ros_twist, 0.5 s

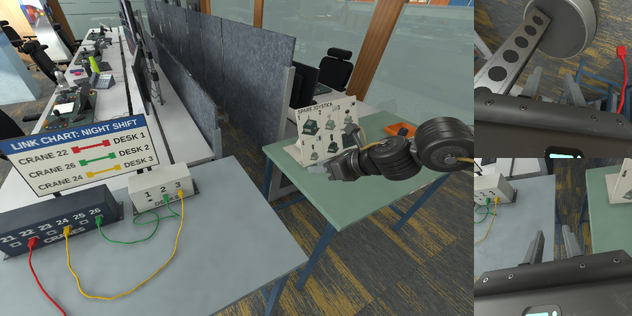R 563 -293 1159, 64 38 -67, 50 -86 0, 33. L 15 356 731, -3 -60 -80, 94 26 -23, 39. Base. Camera 134 -8 1573, 76 -7 -64, -10 -100 0

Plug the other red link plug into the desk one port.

right_twist: {linear: {x: 0.000, y: 0.000, z: 0.000}, angular: {x: 0.00, y: 0.00, z: 0.00}}
right_gripper: {position: 0.033}
left_twist: {linear: {x: 0.045, y: 0.048, z: -0.106}, angular: {x: 0.01, y: -0.09, z: 0.53}}
left_gripper: {position: 0.039}
cmd_vel: {linear: {x: 0.000, y: 0.000}, angular: {z: 0.000}}
